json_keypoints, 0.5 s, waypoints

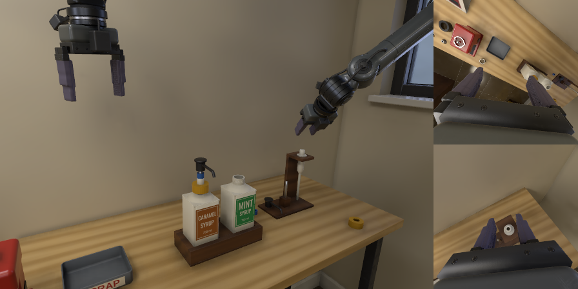R 527 -257 278, 72 -5 -70, -8 -100 0, 44. L 326 369 429, 4 0 -100, 59 -81 3, 94. Base. Camera -289 283 485, 93 -26 -27, -26 -97 2
{"right": {"points": [441.5, -250.1, 361.8, 529.9, -224.8, 278.4, 525.1, -288.3, 278.3]}, "left": {"points": [321.9, 369.4, 549.3, 359.9, 322.9, 430.8, 292.3, 414.7, 427.9]}, "base": [0.0, 0.0, 0.000]}

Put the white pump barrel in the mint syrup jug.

{"right": {"points": [447.7, -250.4, 292.0, 536.0, -225.0, 208.5, 531.2, -288.6, 208.5]}, "left": {"points": [321.8, 369.5, 549.3, 359.8, 323.0, 430.8, 292.2, 414.8, 427.9]}, "base": [-0.1, 0.1, 0.000]}
